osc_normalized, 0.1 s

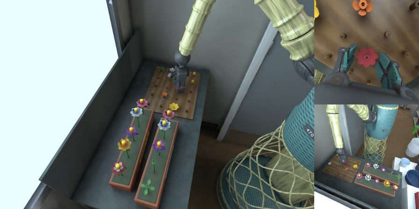R 497 -578 45, 1 -1 -100, -4 -100 0, 64. Base. Camera 808 222 912, -13 -62 -78, -97 22 -2

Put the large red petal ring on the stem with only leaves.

[0.000, 0.000, 0.000, 0.000, 0.000, 0.000, 0.32, 0.000, 0.000, 0.000]
